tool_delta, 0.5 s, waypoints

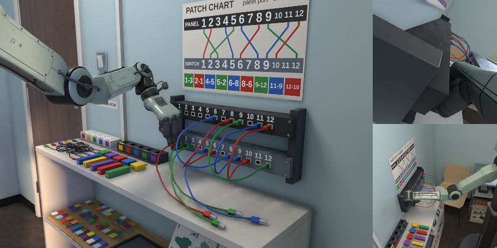R -46 282 1076, 12 99 8, 64 -2 -77, 2, tips 18 41 149, 21 69 151, 8 54 79, -14 51 69. Base. Camera 411, 0 20 98, 100 0 0

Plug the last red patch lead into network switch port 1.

R505499502500500500498t502509498i501491498m500500500r500500500
